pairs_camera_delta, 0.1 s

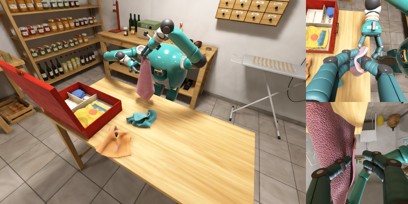R -62 -221 1063, 81 56 -17, 51 -53 68, 24, tips 0 -21 146, 12 19 147, -12 20 146. L -54 -292 912, -54 41 73, 51 -53 68, 0, tips 0 5 145, 12 -3 146, -12 -5 147. Base. Camera 714, 5 -78 -63

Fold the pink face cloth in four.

R: position x=+0 y=+0 z=+0 rotation rx=+0.0 ry=+0.1 rz=-0.1 grip=-2 thumb thumb_x=+0 thumb_y=+3 thumb_z=+0 index index_x=+0 index_y=-2 index_z=+0 middle middle_x=+0 middle_y=-2 middle_z=+0 | L: position x=+0 y=+0 z=+0 rotation rx=+0.0 ry=+0.0 rz=+0.1 thumb thumb_x=+0 thumb_y=-25 thumb_z=-16 index index_x=+0 index_y=+20 index_z=-12 middle middle_x=+0 middle_y=+23 middle_z=-13
